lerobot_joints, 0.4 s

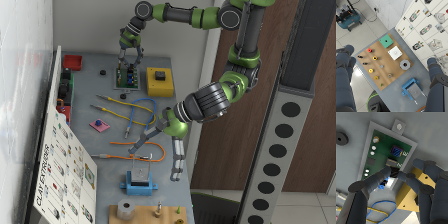R joints 3 4 80 30 -63 124, 517 -200 65, -7 -3 -100, -71 -70 7, 21, tips 0 -9 146, 12 44 146, -12 15 148. L joints 80 -12 127 47 -92 74, 248 583 285, 23 51 -83, 91 -42 0, 126, tips 0 75 145, 12 -74 147, -12 -74 147. Torso joints 845. Base. Camera 91 1661 1281, 10 -79 -60, -97 -21 12
{"right_j1.pos": 3.2, "right_j2.pos": 4.4, "right_j3.pos": 79.8, "right_j4.pos": 30.5, "right_j5.pos": -62.9, "right_j6.pos": 123.6, "right_grip.pos": 17, "right_thumb_x.pos": 0.0, "right_thumb_y.pos": -9.1, "right_thumb_z.pos": 145.6, "right_index_x.pos": 11.5, "right_index_y.pos": 44.0, "right_index_z.pos": 146.3, "right_middle_x.pos": -11.5, "right_middle_y.pos": 14.6, "right_middle_z.pos": 147.6, "left_j1.pos": 79.8, "left_j2.pos": -12.4, "left_j3.pos": 127.0, "left_j4.pos": 47.0, "left_j5.pos": -92.0, "left_j6.pos": 74.3, "left_grip.pos": 100, "left_thumb_x.pos": 0.0, "left_thumb_y.pos": 75.2, "left_thumb_z.pos": 145.4, "left_index_x.pos": 11.5, "left_index_y.pos": -74.1, "left_index_z.pos": 146.5, "left_middle_x.pos": -11.5, "left_middle_y.pos": -74.1, "left_middle_z.pos": 146.5, "t1.pos": 844.6, "forward.pos": 0.0, "left.pos": 0.0, "turn_left.pos": 0.0}

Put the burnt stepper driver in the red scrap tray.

{"right_j1.pos": 3.9, "right_j2.pos": 1.7, "right_j3.pos": 86.8, "right_j4.pos": 41.3, "right_j5.pos": -51.2, "right_j6.pos": 108.1, "right_grip.pos": 5, "right_thumb_x.pos": 0.0, "right_thumb_y.pos": 4.4, "right_thumb_z.pos": 139.2, "right_index_x.pos": 11.5, "right_index_y.pos": 44.4, "right_index_z.pos": 146.3, "right_middle_x.pos": -11.5, "right_middle_y.pos": -13.0, "right_middle_z.pos": 132.8, "left_j1.pos": 79.7, "left_j2.pos": -12.4, "left_j3.pos": 127.0, "left_j4.pos": 46.9, "left_j5.pos": -92.0, "left_j6.pos": 74.3, "left_grip.pos": 100, "left_thumb_x.pos": 0.0, "left_thumb_y.pos": 75.2, "left_thumb_z.pos": 145.4, "left_index_x.pos": 11.5, "left_index_y.pos": -74.1, "left_index_z.pos": 146.5, "left_middle_x.pos": -11.5, "left_middle_y.pos": -74.1, "left_middle_z.pos": 146.5, "t1.pos": 844.6, "forward.pos": 0.2, "left.pos": 0.0, "turn_left.pos": 0.0}
